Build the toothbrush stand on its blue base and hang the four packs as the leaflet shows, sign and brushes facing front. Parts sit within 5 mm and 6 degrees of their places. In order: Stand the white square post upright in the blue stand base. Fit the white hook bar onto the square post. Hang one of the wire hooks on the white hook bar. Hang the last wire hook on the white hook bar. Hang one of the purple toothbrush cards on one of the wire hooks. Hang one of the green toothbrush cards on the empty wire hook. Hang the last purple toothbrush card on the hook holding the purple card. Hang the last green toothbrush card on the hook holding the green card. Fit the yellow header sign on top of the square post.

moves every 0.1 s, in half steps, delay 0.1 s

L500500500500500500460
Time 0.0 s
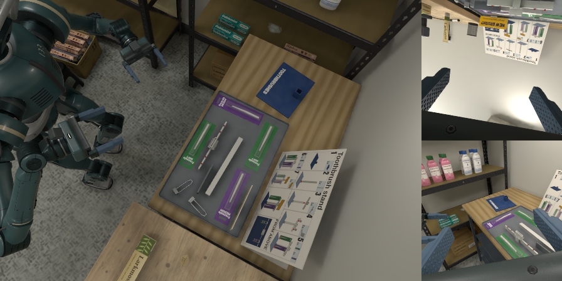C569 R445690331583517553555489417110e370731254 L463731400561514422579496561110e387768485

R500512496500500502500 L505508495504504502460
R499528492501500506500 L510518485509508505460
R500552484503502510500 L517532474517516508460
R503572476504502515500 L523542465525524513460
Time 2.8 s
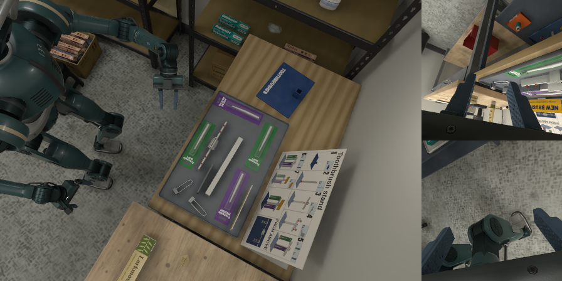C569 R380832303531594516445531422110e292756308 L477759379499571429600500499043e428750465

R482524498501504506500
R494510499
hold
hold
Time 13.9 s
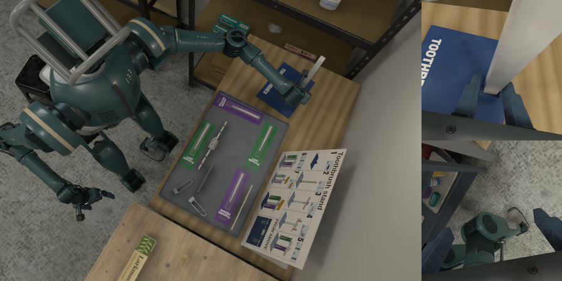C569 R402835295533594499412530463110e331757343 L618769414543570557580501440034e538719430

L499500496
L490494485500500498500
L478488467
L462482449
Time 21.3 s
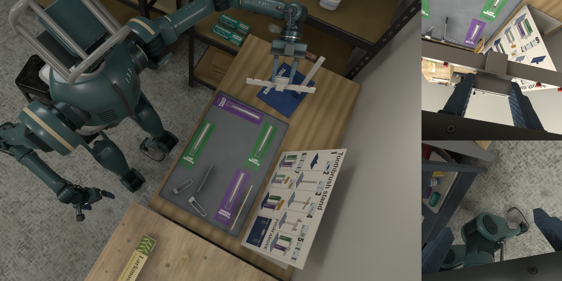C569 R402835295533594499412530463110e332756343 L580706386500564423600493494047e522699467

L568458567503436510500
L568464569503436510500
L569468575505434511500
L569474581507436511500
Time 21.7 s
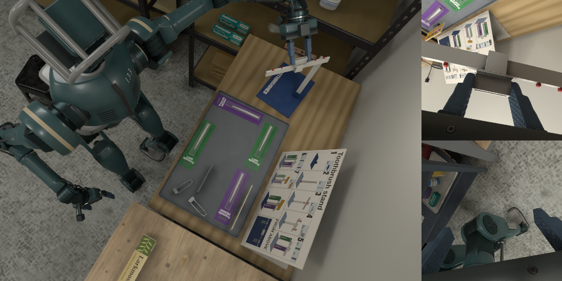C569 R402835295533594499412530463110e332756343 L595698402530567432591500541047e521698469

L566480585509436509500
L555498579509444507500
L540512565507454505500
L523526543505468505500
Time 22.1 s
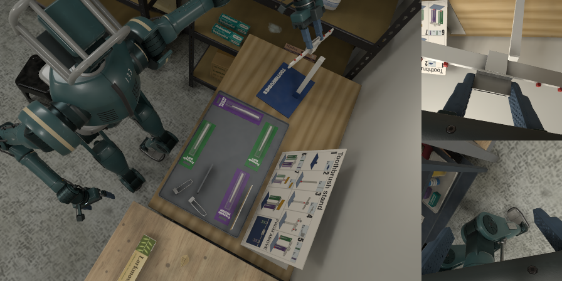C569 R402835295533594499412530463110e332756343 L607697418550573453567502574047e521697468

L512528520506480503500
L503518504
hold
hold
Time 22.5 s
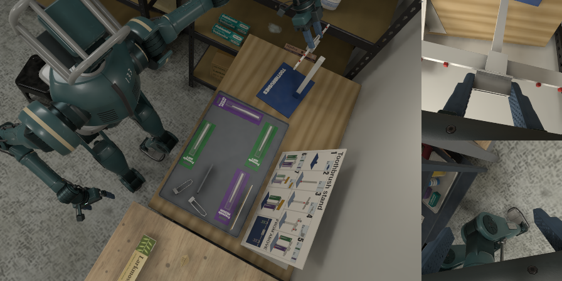C569 R402835295533594499412530463110e332756343 L609701421553574460560500580047e520698469

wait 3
L498498500
hold
hold
L520500486e508482487
L542500471498500502500
L553498464
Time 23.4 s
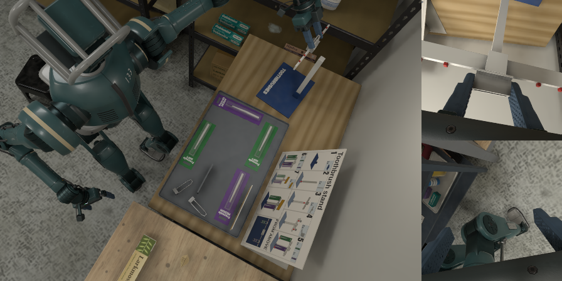C569 R402835295533594499412530463110e332756343 L612701419553574459560501580047e522695466

L548502468
L531504482
L513504492
L502506498
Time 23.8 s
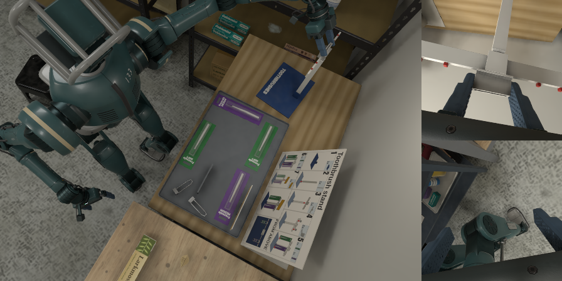C569 R402835295533594499412530463110e332756343 L620702414552575459560502580047e526692459

L498506500
L498506500
L500504500
L500504498
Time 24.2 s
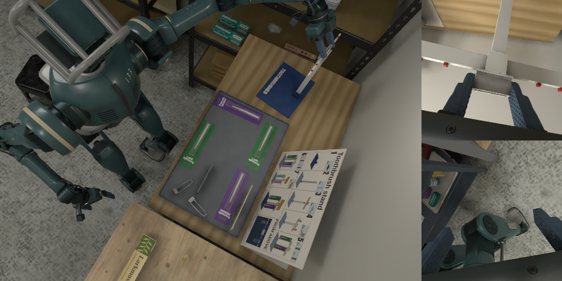C569 R402835295533594499412530463110e332756343 L620704413553575459560501580047e526693460

L500504498
L500504500
L500506502
L498504502
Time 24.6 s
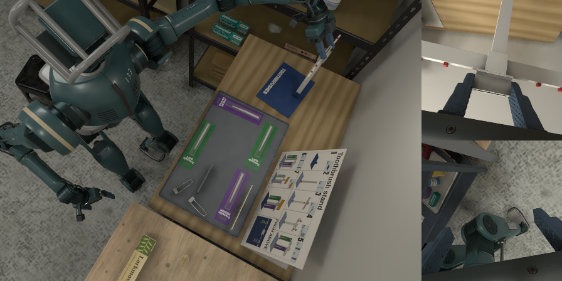C569 R402835295533594499412530463110e332756343 L620705413553574459560501580047e526693460

hold
hold
hold
L500510500
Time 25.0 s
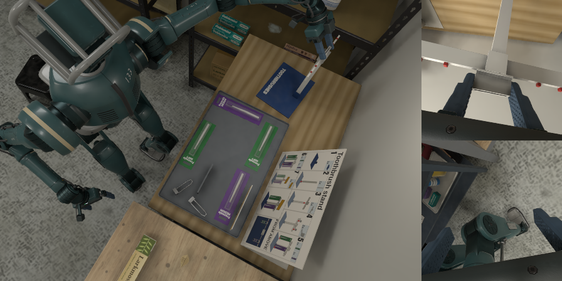C569 R402835295533594499412530463110e332756343 L620706413553575459560501580047e526693460

L500522498500500502500
L502526498
L500518498
L498510500502500500500
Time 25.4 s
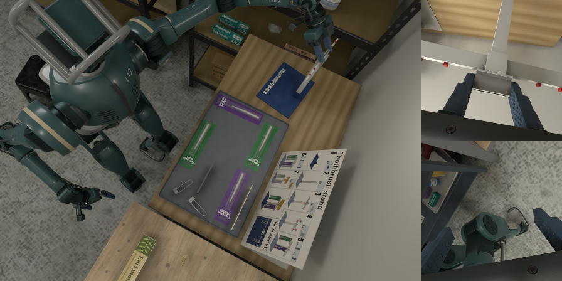C569 R402835295533594499412530463110e332756343 L621711413552575459560502580047e526695461

hold
hold
hold
L500498500500500500514
hold
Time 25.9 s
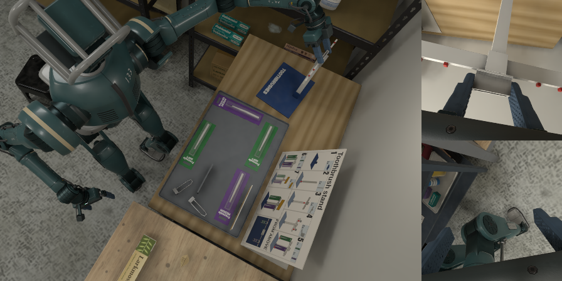C569 R402835295533594499412530463110e332756343 L621711413552575460560501580049e526695461

hold
hold
L496494503
L487478508
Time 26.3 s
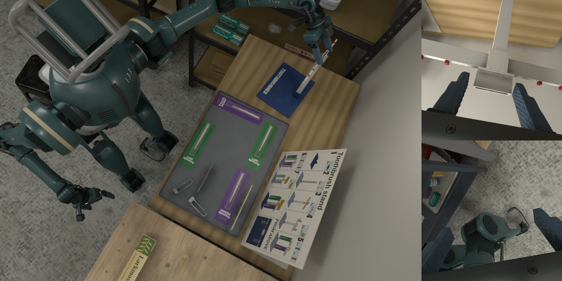C569 R402835295533594499412530463110e332756343 L620711413552576460560501580061e526695461

L476458511500502500500
L467442510500504500500
L452450480500510498483
L438476430500522496500
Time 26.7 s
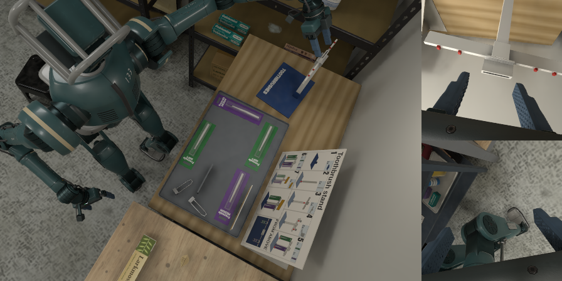C569 R402835295533594499412530463110e332756343 L613700413551575458563501578056e524694463

L428500396501532494500
L427514388501536494500
L423522390501540494500e500504502
L423528392503540494500e502498496
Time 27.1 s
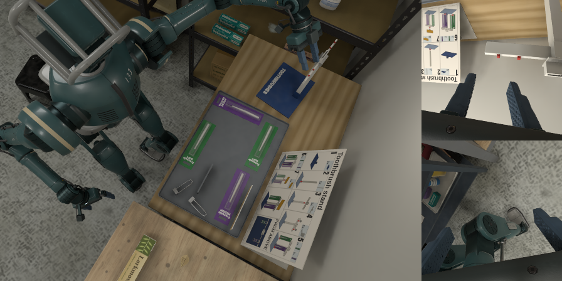C569 R402835295533594499412530463110e332756343 L597702391542573447580497559044e524695464

L419532393503540494500e507496489
L418536397502540496500
L418538401502542496500
L415540403502542496500
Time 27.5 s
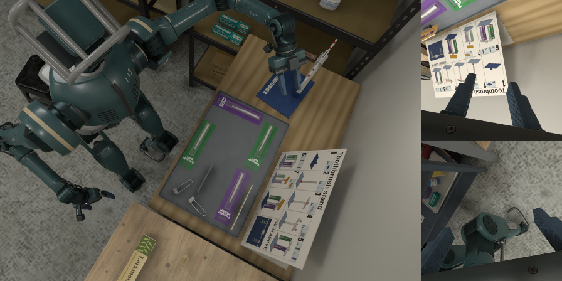C569 R402835295533594499412530463110e332756343 L580709369527573438594493533044e526695461

L411544404502544496500
L413546409502542496500
L408548412502542496500e521492458
L408550416502542498500
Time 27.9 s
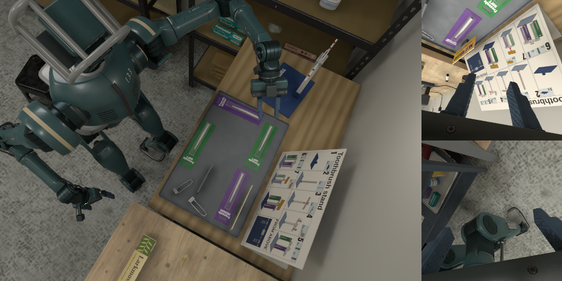C569 R402835295533594499412530463110e332756343 L561719349509574434599489502044e530695454

L405552418502544498500
L407556420504542500500
L406556426504540500500
L402558427504542502500e521504426
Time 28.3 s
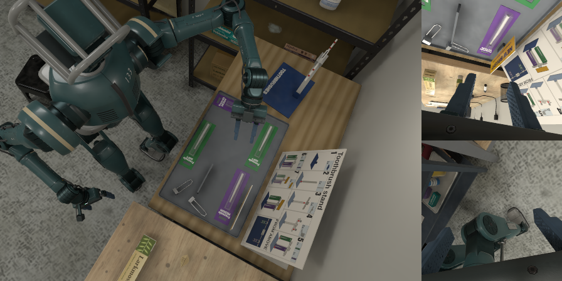C569 R402835295533594499412530463110e332756343 L541731332489576436595489471044e535695441

L402560431504540502500
L405562436503538504500
L403564440501536504500
L402566443501534506500
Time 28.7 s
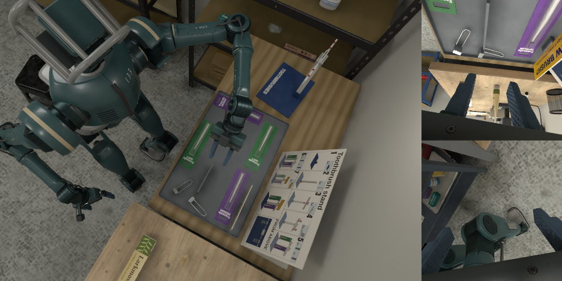C569 R402835295533594499412530463110e332756343 L519744317469577444583493445044e539699423

L402570447501534506500
L403574450503532508500e496540415
L410572459503530508500e492540422
L427562469501524506500
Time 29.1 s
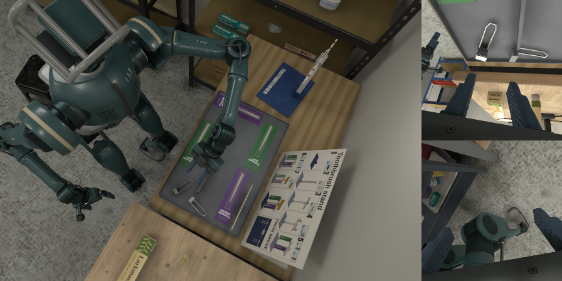C569 R402835295533594499412530462110e332756343 L499760307453576455568498426044e538707405

L448554479501516504500
L471540488500510502500
L488528497
L496514500500502500500
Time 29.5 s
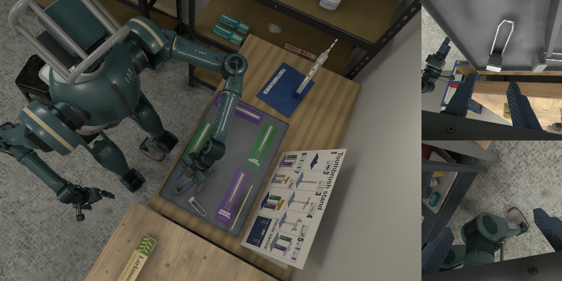C569 R402835295533594499412530463110e332756343 L491769304447575460561500421044e536714398

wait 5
L502500500
hold
hold
hold
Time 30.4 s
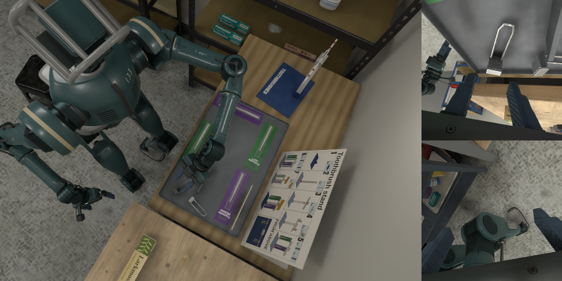C569 R402835295533594499412530463110e332756343 L491769304447575460560500420044e536714398

L499512496500500500488
L495528493
L495546491500498500500
L495554491
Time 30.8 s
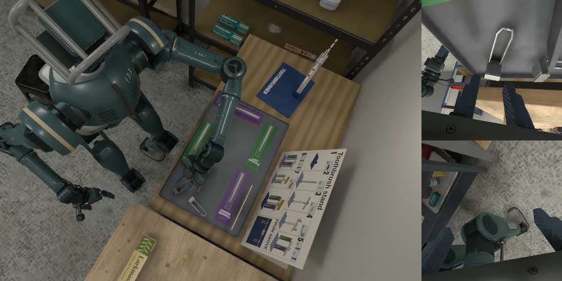C569 R402835295533594499412530463110e332756343 L491775303448575460561500421032e535717396

L497544496
L498528498
L500512500
hold
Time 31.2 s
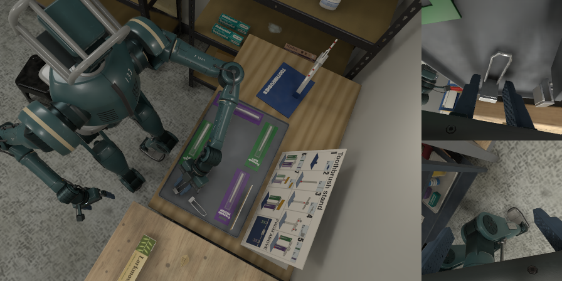C569 R402835295533594499412530463110e332756343 L490782302448575460561500421032e534721395

hold
L500500500500500500468
hold
hold
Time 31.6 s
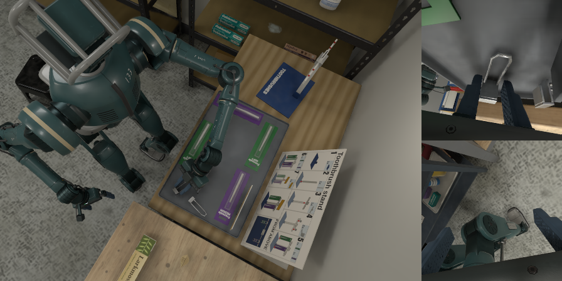C569 R402835295533594499412530463110e332756343 L490782302448575460561500421021e534721395

hold
hold
hold
L500472500
L500446500
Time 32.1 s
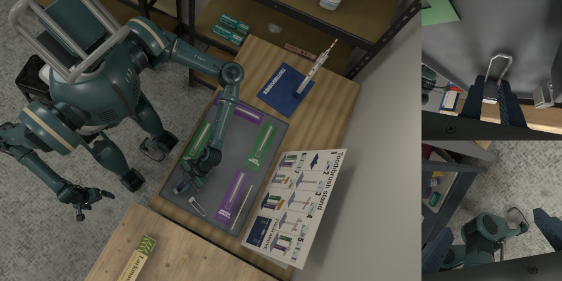C569 R402835295533594499412530463110e332756343 L490780302448575460561500421020e535720396

L502444500
L500462502
L500482500
hold
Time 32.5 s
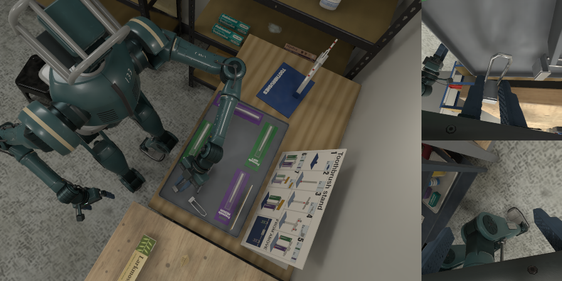C569 R402835295533594499412530463110e332756343 L490771302448575460561500421020e536715396

hold
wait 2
L500498500
R500492500e502490500 L500490500e500484500
R500476500e502476500 L500476500e500468500
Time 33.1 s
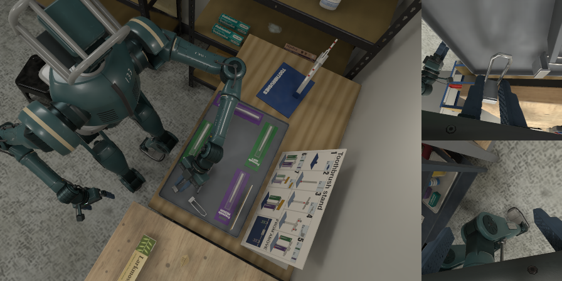C569 R402834295533594499412530463110e332755343 L490770302448575460561500421020e536714396

R500462500e500462500 L500462500e500458500
R500450500e498456502 L500452502e500454500
R500448500e498454502 L500448500e502452502
R500454500e498456500 L500452500e500456500
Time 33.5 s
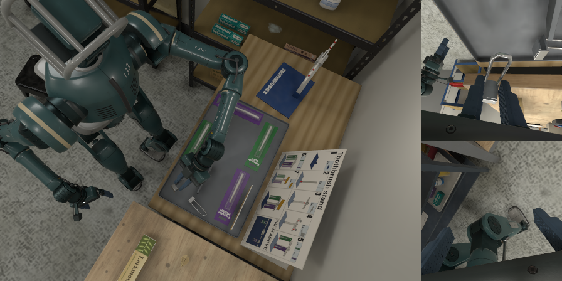C569 R402824295533594499412530463110e331746343 L490761302448575459561500421020e536705396

R500458500e500458500 L500456500e500458500
R500460500e500458500 L500460500e500458500
R500460500e500458500 L500460500e500458500
R500462500e500458500 L500462500e500460500
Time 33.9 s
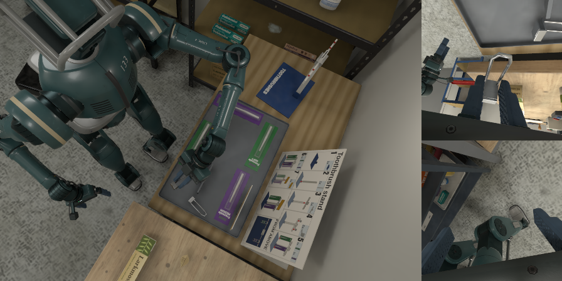C569 R402815295533594499412530463110e331737343 L490751302448575460561500421020e536695396

R500472500e504464500 L500472500e500468500
hold
hold
R500500500
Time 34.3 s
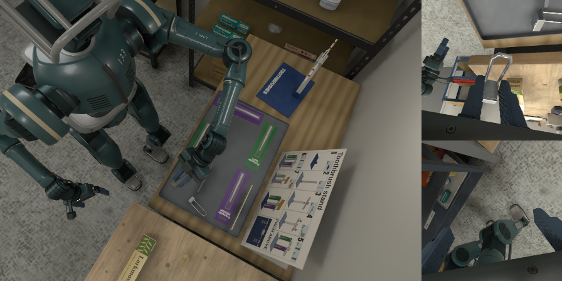C569 R402812295533594499412530462110e332733343 L490748302448575460561500421020e535691396

hold
hold
L517490512500498500500
L533482526
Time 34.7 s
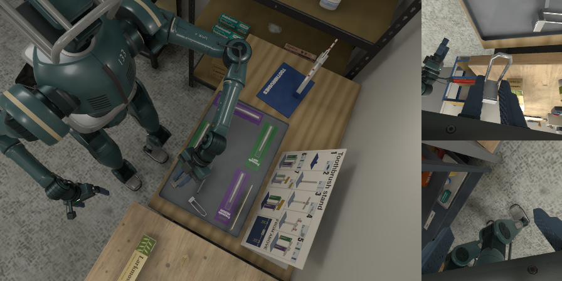C569 R402812295533594499412530463110e332733343 L491747303448575459562500421020e536691397

L549474542
L562468554
L576458566
L586452573500496502500
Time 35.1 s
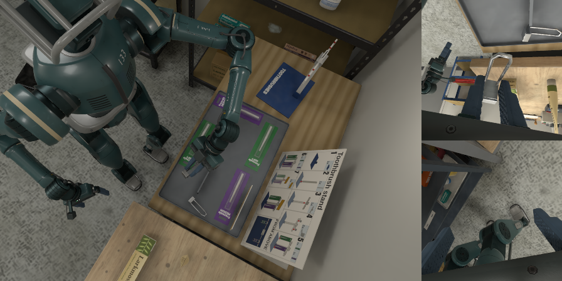C569 R402812295533594499412530463110e332733343 L505741314448575459562500422020e539689411

L589450578497488506500e504480595
Re500500500 L591448578495482507500
L591448578495478509500
L589448578495476509500
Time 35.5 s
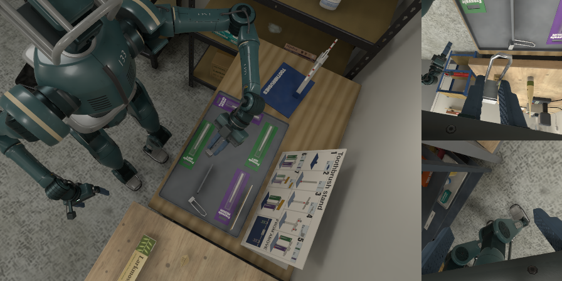C569 R402811295533594499412530463110e332732343 L524729331450571450571501430020e538685432

L591452580497472510500
L591450578499470510500
L591452580501468510500
L591454582501466508500
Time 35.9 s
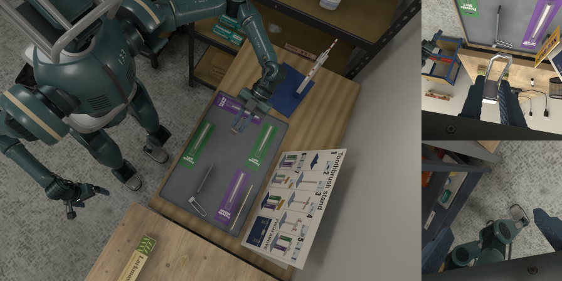C569 R402812295533594499412530463110e332733343 L543719348458567439585505447020e533684449

L592454584503464508500
L592456586505462509500
L590460586507460507500
L592462588509458505500
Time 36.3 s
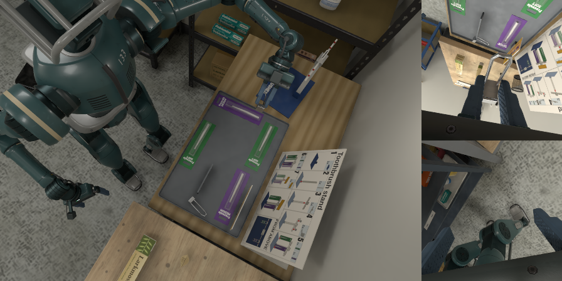C569 R402812295533594499412530463110e332733343 L563710367472567431596512473020e528682459

L592464588509458505500
L594466590512456503500e486486518
L595468594514452502500e488486515
L595470596514452502500e495486505
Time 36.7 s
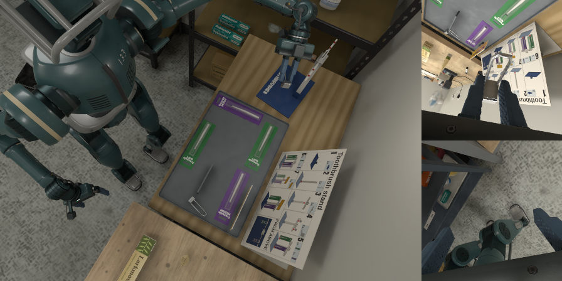C569 R402812295533594499412530463110e332732343 L583702386494572431599516507020e525680464

L593476598514452502500e498488500
L593480598514450498500e502486496
L592486600515450496500e501486494
L592490604517450496500
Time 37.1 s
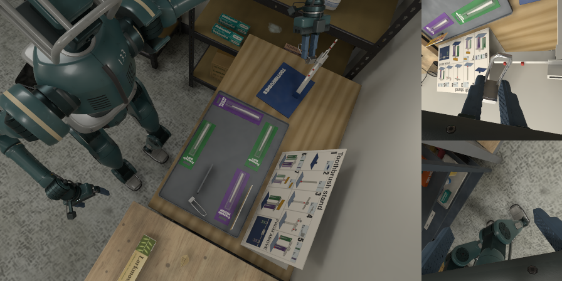C569 R402812295533594499412530463110e332733343 L603698408517578440589513543020e525677463

L592500604517450494500
L588510604517452494500
L573526590515458494500
L554538565511466493500
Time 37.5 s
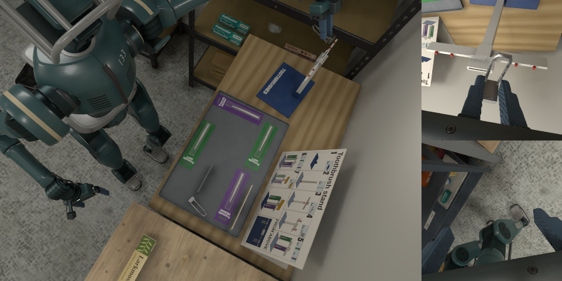C569 R402812295533594499412530463110e332733343 L621699430537583459570505572020e528674458

L534542538509476493500
L516538518504486497500
L505522505502494498500
hold
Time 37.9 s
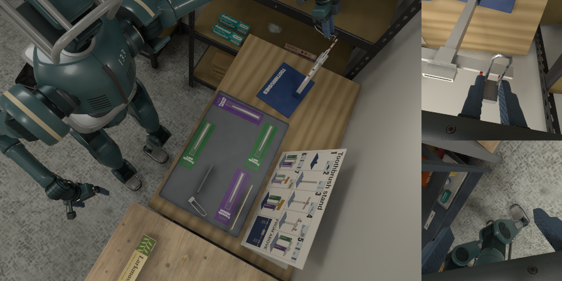C569 R402812295533594499412530463110e332733343 L625707435544583467560500580020e528677459

hold
hold
hold
L502504498
L504508497
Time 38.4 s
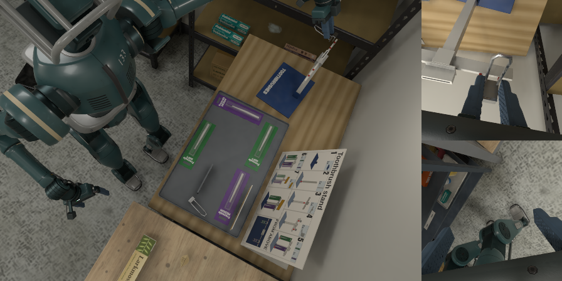C569 R402812295533594499412530463110e332733343 L625707435544583467560499580020e528677459

L505510495
L505508495
L505508495500502500500
L505510495
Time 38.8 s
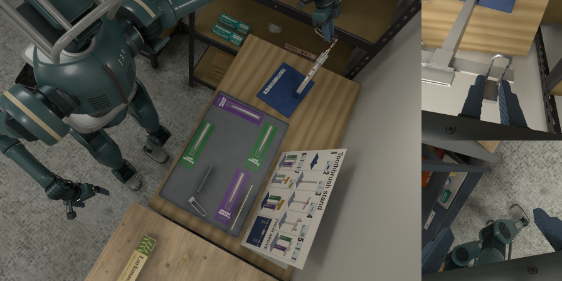C569 R402812295533594499412530463110e332733343 L626709434544583467561499579020e529677458

L504510497
L504510499
L502510498
L502510498
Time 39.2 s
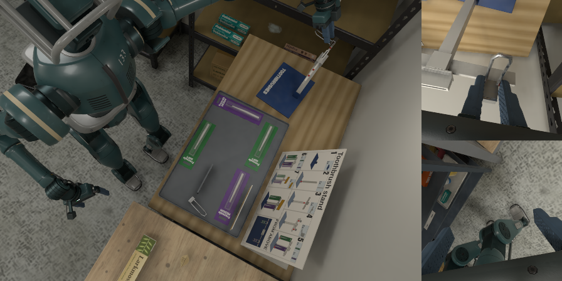C569 R402812295533594499412530463110e332733343 L627711433544583467561499579020e529678457

L504508497
L504508497
L502510498
L500512500
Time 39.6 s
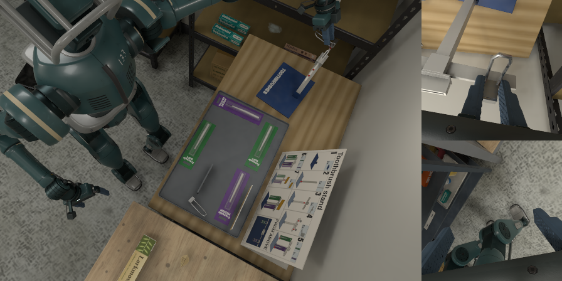C569 R402812295533594499412530463110e332733343 L628713433544583467561499579020e530678456

L500512500
L500510500
L500510500498500498500
L498510500
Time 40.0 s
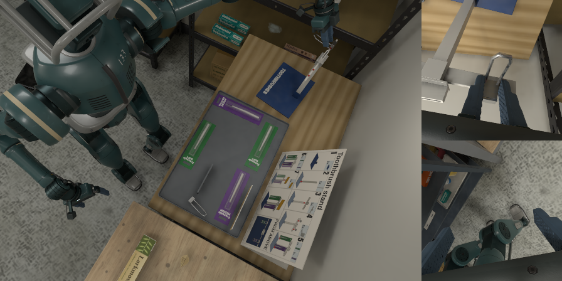C569 R402812295533594499412530463110e332733343 L628716433545583466561499579020e529679457

L498510500498500498500
L500510500498500498500
L502510500498500498500
L502508500
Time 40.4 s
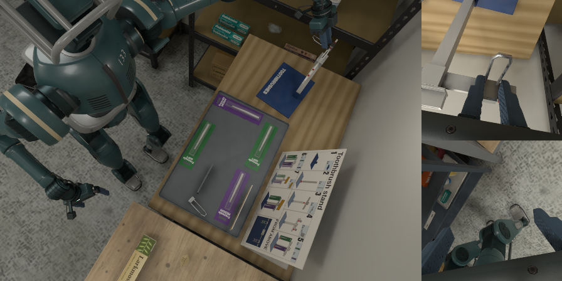C569 R402812295533594499412530463110e332733343 L628718433546582465561499579020e528681459

hold
hold
hold
L498500500500500500514
hold
